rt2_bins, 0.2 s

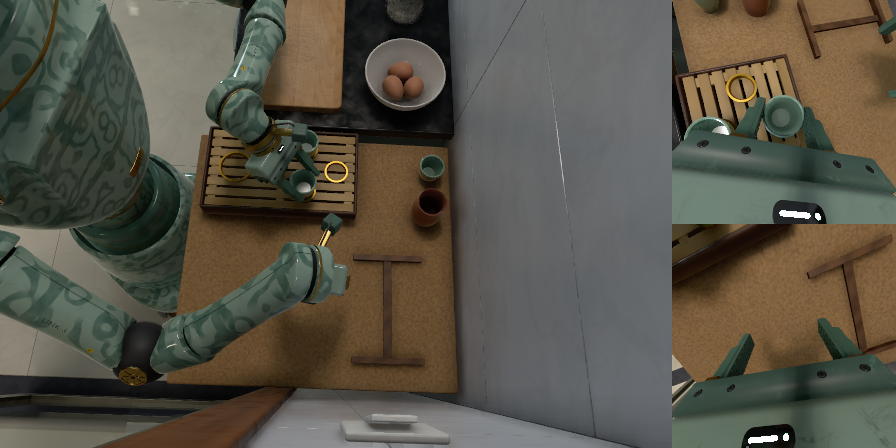R 551 -144 98, 5 19 -98, 100 2 5, 90. L 487 30 89, 59 -17 -79, -28 -96 0, 51. Base. Camera 585 -301 914, -2 31 -95, 98 22 4

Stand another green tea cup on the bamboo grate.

0 128 128 128 128 128 128 47 128 128 127 128 128 128 149 128 128 128
